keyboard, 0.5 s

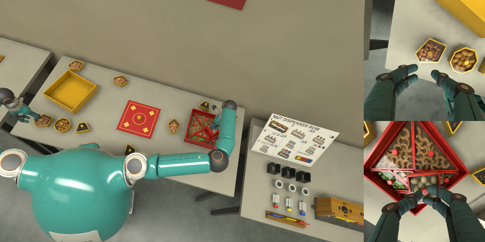R 355 1093 500, -1 100 -1, 82 1 57, 2, tips 0 -11 145, 12 13 147, -12 4 144. L -642 1101 483, 0 100 1, 100 0 2, 26, tips 0 22 146, 12 -21 146, -12 -20 146. Base. Camera 1208, 13 89 43, 99 -14 0

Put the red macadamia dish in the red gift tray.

R> d1 f1 s1 e1 x2 thumb 0 3 -1 index 0 -2 -2 middle 0 -2 0
